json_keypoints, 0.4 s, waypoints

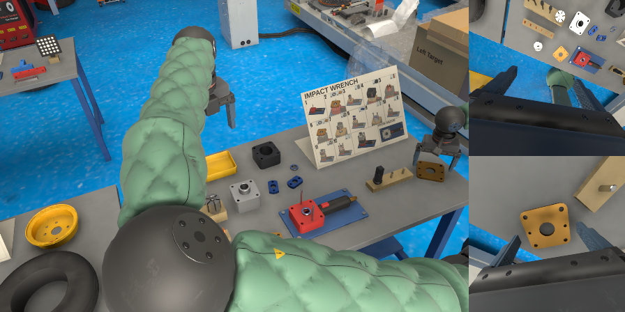R 513 -381 36, 0 0 -100, 79 61 0, 109. L 638 413 502, 0 0 -100, 0 -100 0, 110. Camera 3 675 1035, 66 -33 -67, -52 -85 -9
{"right": {"points": [512.9, -380.8, 156.2, 462.1, -420.3, 36.1, 564.3, -341.5, 36.4]}, "left": {"points": [638.4, 412.8, 622.3, 638.2, 347.8, 502.4, 638.2, 477.8, 502.3]}}

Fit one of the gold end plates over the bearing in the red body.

{"right": {"points": [513.6, -381.7, 134.5, 462.9, -421.1, 14.4, 565.0, -342.3, 14.7]}, "left": {"points": [638.5, 413.0, 622.3, 638.1, 347.8, 502.5, 638.2, 477.8, 502.2]}}
